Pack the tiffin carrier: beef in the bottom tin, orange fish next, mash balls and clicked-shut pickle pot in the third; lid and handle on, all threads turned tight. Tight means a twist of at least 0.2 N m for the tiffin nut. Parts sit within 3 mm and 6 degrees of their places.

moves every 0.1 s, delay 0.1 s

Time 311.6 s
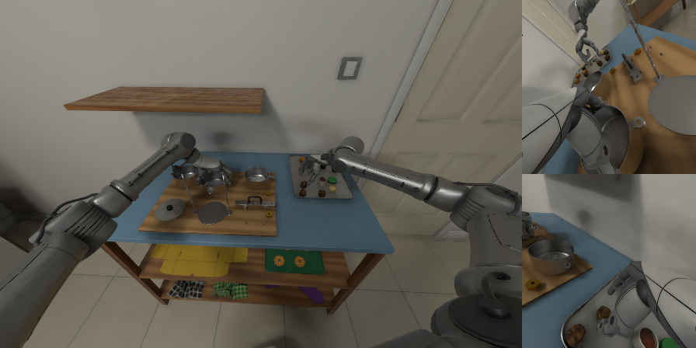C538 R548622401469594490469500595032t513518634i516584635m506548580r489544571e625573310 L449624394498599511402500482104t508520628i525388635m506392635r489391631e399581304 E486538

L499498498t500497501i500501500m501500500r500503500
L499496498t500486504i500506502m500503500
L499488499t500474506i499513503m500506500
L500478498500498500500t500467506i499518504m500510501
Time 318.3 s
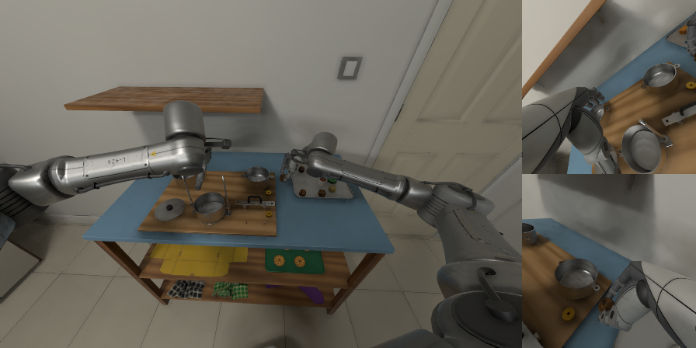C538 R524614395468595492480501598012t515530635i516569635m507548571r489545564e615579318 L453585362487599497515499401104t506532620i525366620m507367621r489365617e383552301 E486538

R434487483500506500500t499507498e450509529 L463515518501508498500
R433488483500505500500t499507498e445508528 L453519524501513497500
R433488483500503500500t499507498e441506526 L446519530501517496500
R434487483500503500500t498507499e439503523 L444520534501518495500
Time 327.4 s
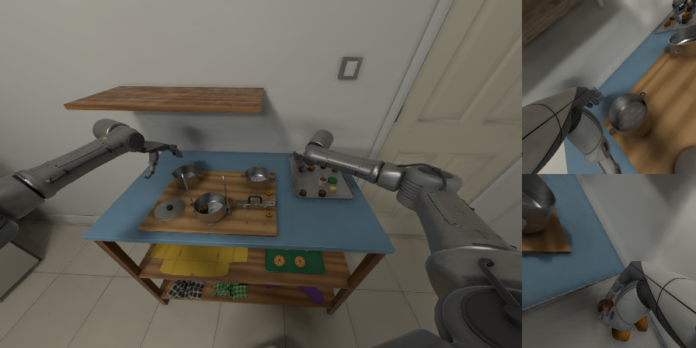C538 R550629429517598509453501588011t515530634i516568636m507547573r489544565e604573329 L398607400500600501464501407104t506532620i525366620m507367621r489365617e372561290 E486538

R499480498
R498476497
R495476496
R485479491
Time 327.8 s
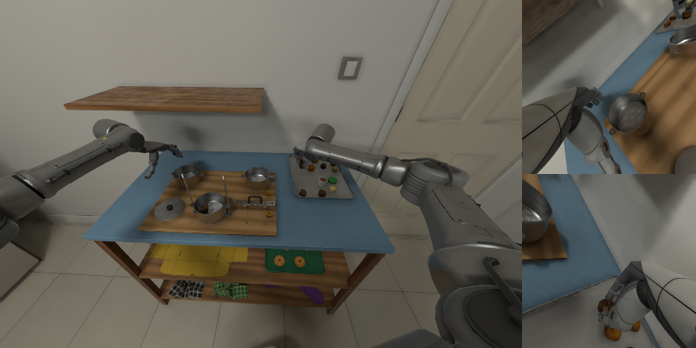C538 R550623428517598509453500588011t515530634i516568635m507547572r489545564e605569329 L398607400500600501464501407104t506532620i525366620m507367621r489365617e372561290 E486538

R473484484
R458489475
R447490470501500500500
R441489467e479504511
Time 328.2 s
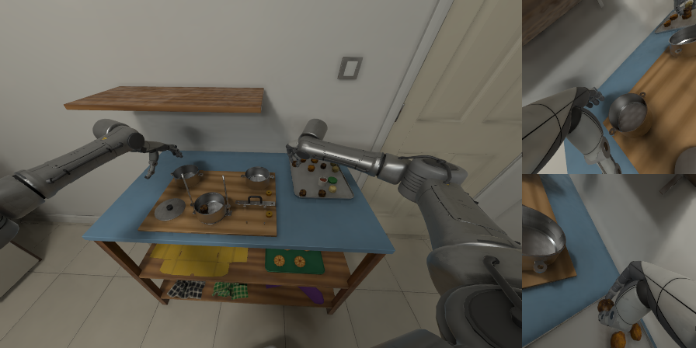C538 R537616421517598509453500588011t515530635i516568635m507547572r489545564e604568330 L398607400500600501464501407104t506532620i525366620m507367621r489365617e372561290 E486538

R441487467e473503514
R442486467e471502514
R441488466e466503515
R441489466e464504514
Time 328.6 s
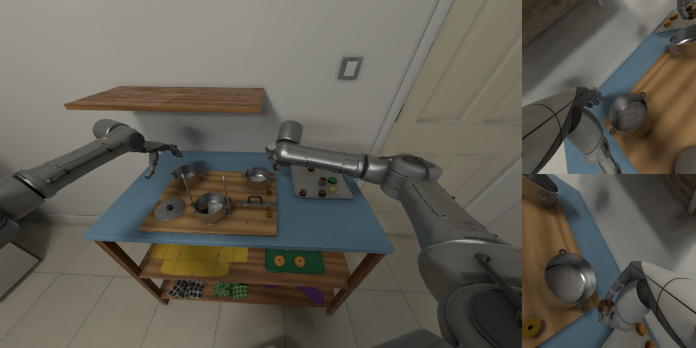C538 R516612410517598510453499588011t515530635i516568635m507547572r489545564e595569335 L398607400500600501464501407104t506532620i525366620m507367621r489365617e372561290 E486538

R441492465e459505514
R441495465500500500500e455505513
R441496467
R440497469
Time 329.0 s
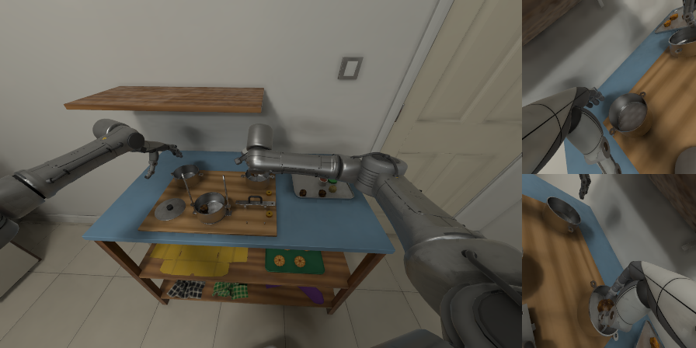C538 R488608394517598510453499588011t515530635i516568635m507547572r489545564e579571340 L398607400500600501464501407104t506532620i525366620m507367621r489365617e372561290 E486538

R440498469500499500500
R444497468
R450497465t500507498r500500499e453501501
R460496458501500501500e461501499
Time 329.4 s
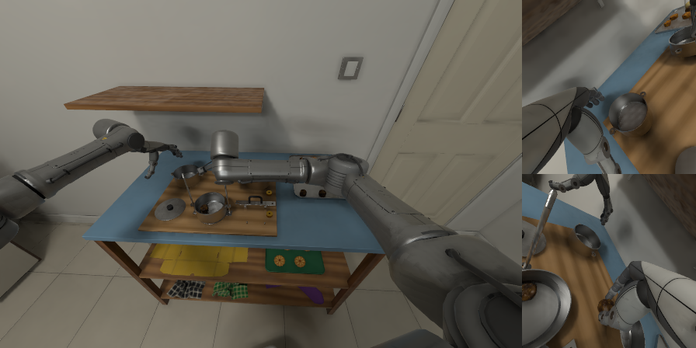C538 R464608381518598511452499588011t515530634i516568635m507547572r489545564e558573343 L398607400500600501464501407104t506532620i525366620m507367621r489365617e372561290 E486538

R470497453e468505497
R482501458e478506497
R490507467e484509496
R496515481e493512496
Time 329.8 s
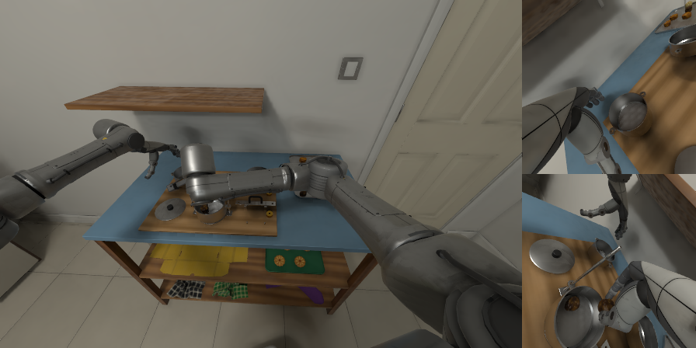C538 R452608365517598512452497588011t515531634i516569635m507547572r489545563e545574343 L398607400500600501464501407104t506532620i525366620m507367621r489365617e372561290 E486538

R499523492e498513496
R501529498
R502531499
R501527499
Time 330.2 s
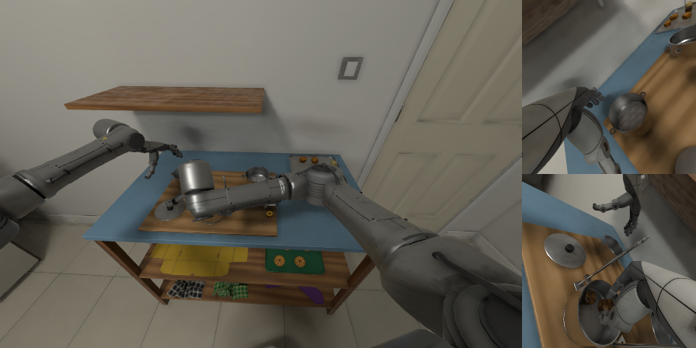C538 R451616361517598511452498588011t515531634i516569635m507547572r489545563e543579341 L398607400500600501464501407104t506532620i525366620m507367621r489365617e372561290 E486538

R501521499
R501512499
Rt500506499
hold
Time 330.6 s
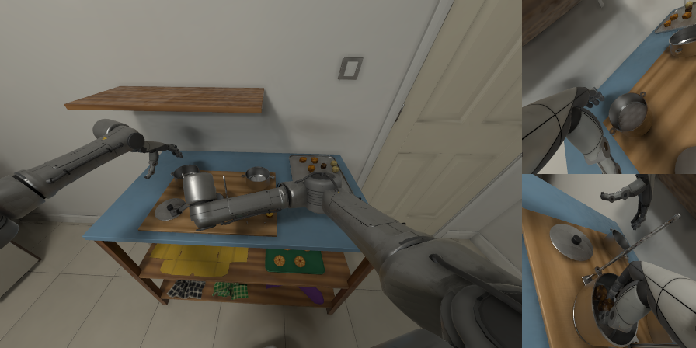C538 R451625361517598511452498588011t515531634i516569635m507547572r489545563e544585339 L398607400500600501464501407104t506532620i525366620m507367621r489365617e372561290 E486538

hold
Rt500507499
R502499500t500507499
R503499500t500506499
Rt500506498
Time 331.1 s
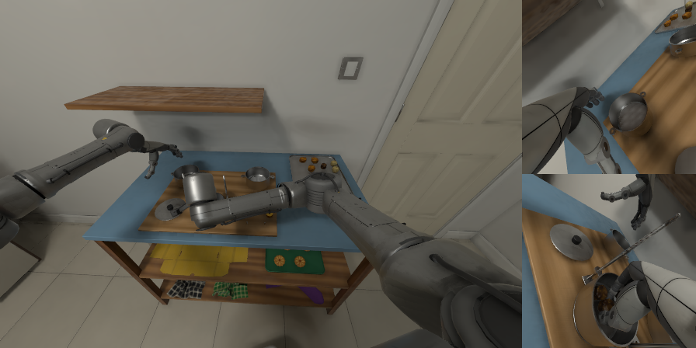C538 R451626361517598511452498588011t515531634i516569635m507547572r489545563e544585339 L398607400500600501464501407104t506532620i525366620m507367621r489365617e372561290 E486538

hold
Rt500506498
Rt500506499
Rt500505499i501496499
